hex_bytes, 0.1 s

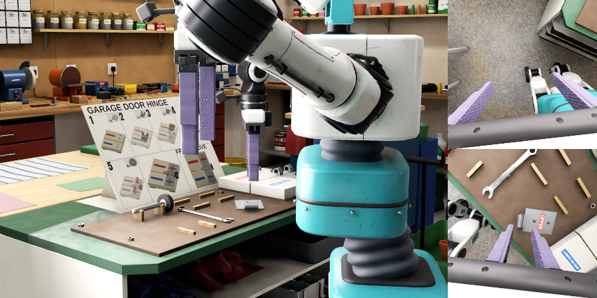R 72 334 1600, 0 100 1, -4 -1 100, 38. L -38 153 1000, 0 100 0, 16 0 99, 128. Base. Camera 437, 0 17 99, 100 0 0

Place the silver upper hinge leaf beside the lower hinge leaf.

8007E984A800800800B31800800800800800800000800800800
